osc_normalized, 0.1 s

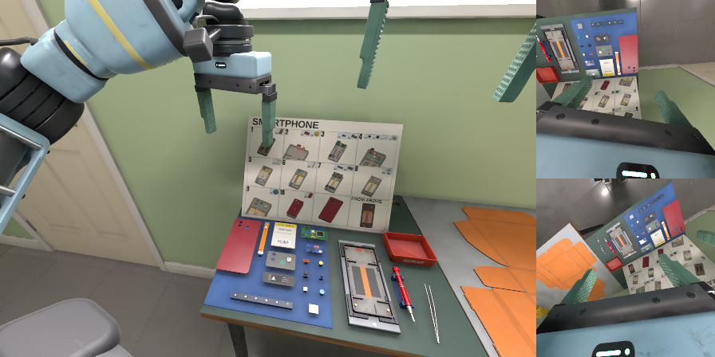R 498 4 423, 0 0 -100, 0 100 0, 110. L 505 252 319, 0 0 -100, 0 100 0, 110. Base. Head 28 35. Camera 222 41 463, 72 38 -57, 47 -88 0

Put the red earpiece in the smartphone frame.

[0.000, 0.000, 0.000, 0.000, 0.000, 0.000, -1.00, 0.000, 0.000, 0.000, 0.000, 0.000, 0.000, -1.00, 0.054, -0.089, 0.042, 0.000, 0.000]
